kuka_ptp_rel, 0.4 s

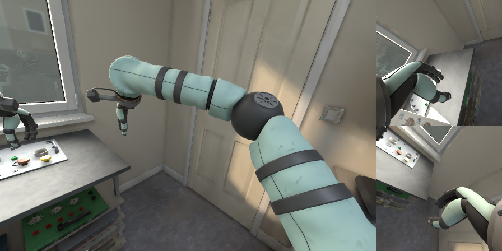R joints 131 48 -97 68 119 -86 79, 660 -123 321, 0 0 -100, 99 -10 0, 33, tips 13 17 104, 20 62 105, 5 63 105. L joints 122 41 -92 45 127 -75 35, 720 122 296, 0 0 -100, -96 28 0, 34, tips 13 -16 105, 20 -62 105, 5 -63 105. Torso joints 181. Base. Head -32 10. Camera 190 -53 518, 78 -52 -34, -52 -85 11

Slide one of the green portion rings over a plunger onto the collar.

R: PTP_REL {A1 0.16, A2 0.04, A3 -0.04, A4 0.24, A5 0.01, A6 -0.08, A7 0.24}
L: PTP_REL {A1 0.08, A2 0.35, A3 -0.04, A4 0.54, A5 -0.07, A6 0.09, A7 0.19}
L: GRIP(34.2)
SET_base({forward 38.1, left -79.6, turn_left 3.12})
